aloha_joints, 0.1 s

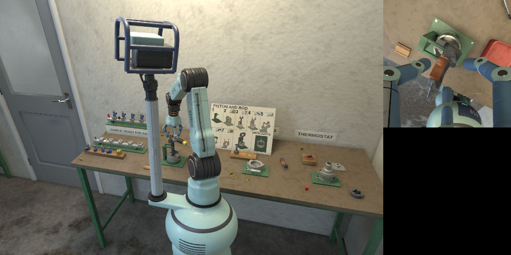R joints -38 13 112 -1 47 128, 338 280 185, 0 8 -100, 0 -100 -8, 56, tips 0 -36 147, 31 18 147, -31 18 147. Torso joints 296. Base. Camera -926 -234 996, 83 26 -49, 28 -96 -3
[-0.659, 0.225, 1.952, -0.014, 0.828, 2.238, 0.40, 0.000, -0.036, 0.147, 0.031, 0.018, 0.147, -0.031, 0.018, 0.147, 0.296, 0.000, 0.000, 0.000]

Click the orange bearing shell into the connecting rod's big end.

[-0.661, 0.233, 1.949, -0.019, 0.828, 2.243, 0.38, 0.000, -0.034, 0.146, 0.029, 0.017, 0.147, -0.029, 0.017, 0.147, 0.296, 0.000, 0.000, 0.000]
